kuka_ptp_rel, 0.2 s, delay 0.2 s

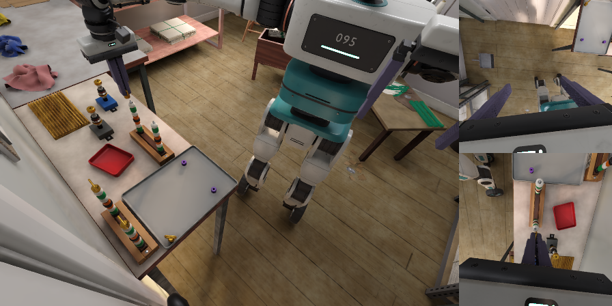R joints 98 76 -87 82 -89 101 -66, 441 -524 210, 0 0 -100, 95 -31 0, 3. L joints 131 37 -94 99 126 -105 65, 380 159 393, 0 0 -100, 0 -100 0, 128. Torso joints 392. Base. Camera 802 9 667, -56 -25 -79, -49 87 8

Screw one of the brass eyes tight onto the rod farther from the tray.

R: PTP_REL {A1 -0.50, A2 -0.06, A3 -0.07, A4 0.77, A5 0.11, A6 -0.60, A7 0.84}
R: GRIP(0.4)
L: PTP_REL {A1 0.04, A2 -0.08, A3 0.02, A4 0.02, A5 0.04, A6 0.01, A7 0.09}
